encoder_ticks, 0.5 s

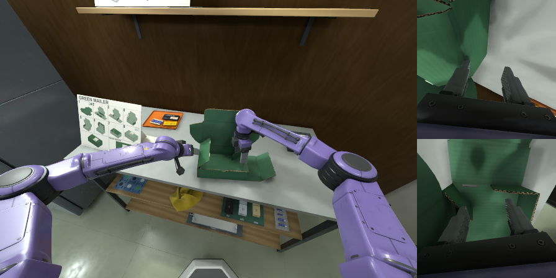R joints 86 29 90 73 -52 -115 -19, 574 -157 85, -10 -5 -99, -97 -20 11, 64. L joints 87 47 82 108 -107 -55 86, 585 88 94, 56 -35 -75, 15 94 -32, 56. Torso joints 755. Base. Head 0 44. Camera 129 3 625, 72 0 -69, 0 -100 0
3032,2379,3077,2882,1453,741,1828,64,3041,2578,2979,3277,832,1421,3026,56,755,0,0,2048,2049,2548

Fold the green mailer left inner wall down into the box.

3003,2411,3096,2929,1418,767,1720,74,3037,2564,2981,3267,828,1428,3033,60,755,0,0,2048,2050,2548
